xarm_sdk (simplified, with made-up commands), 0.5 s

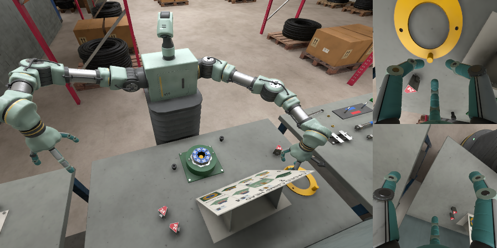R 385 -520 1153, 0 0 -100, 0 100 0, 142, tips 0 -82 147, 71 41 147, -71 41 147. L 602 476 932, -1 -1 -100, 79 -62 0, 50, tips 0 33 147, 28 -17 147, -28 -17 146. Base. Camera 860 -168 1702, -65 21 -73, 30 95 0
right.set_servo_cartesian([385.3, -520.2, 1153.3, 180.0, 0.0, 179.9])
right.set_gripper_position(850)
right.move_thumb(0.0, -81.8, 146.7)
right.move_index(70.7, 40.8, 146.7)
right.move_middle(-70.7, 40.8, 146.7)
left.set_servo_cartesian([601.8, 476.0, 932.1, 179.9, 0.8, 51.7])
left.set_gripper_position(300)
left.move_thumb(0.0, 33.3, 146.7)
left.move_index(28.4, -16.7, 146.8)
left.move_middle(-28.3, -16.7, 146.5)
base.move(0.0, 0.0, 0.0)

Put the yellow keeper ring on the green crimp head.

right.set_servo_cartesian([384.8, -520.3, 1153.3, 180.0, 0.0, 179.9])
left.set_servo_cartesian([609.5, 490.9, 928.8, 180.0, 0.1, 54.0])
left.set_gripper_position(303)
left.move_thumb(0.0, 33.8, 146.5)
left.move_index(28.8, -17.7, 146.6)
left.move_middle(-28.5, -16.7, 146.5)
base.move(-0.1, 0.1, 0.0)
